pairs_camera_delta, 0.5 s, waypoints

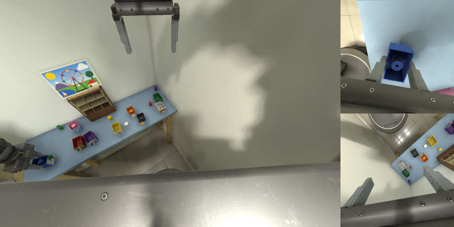R -52 -179 305, 0 55 84, -100 5 -3, 110. L -653 243 573, -1 55 83, -32 -79 52, 45. Base. Camera 670, 0 -55 -84

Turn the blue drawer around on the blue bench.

R: position x=+0 y=+0 z=+0 | L: position x=+11 y=-9 z=+5 rotation rx=-0.1 ry=+20.3 rz=+29.9 grip=-4 | base forward=+0 left=+0 turn_left=+0.0
